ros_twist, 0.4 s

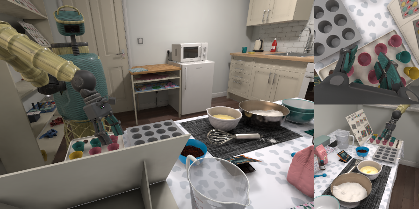R 821 -71 88, 37 19 -91, 45 -89 0, 58. Base. Camera 1374 -229 424, -77 53 -37, 58 81 -5

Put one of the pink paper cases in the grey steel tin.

twist: {linear: {x: 0.000, y: 0.000, z: -0.008}, angular: {x: 0.00, y: 0.00, z: 0.00}}
gripper: {position: 0.058}
cmd_vel: {linear: {x: 0.000, y: 0.000}, angular: {z: 0.000}}
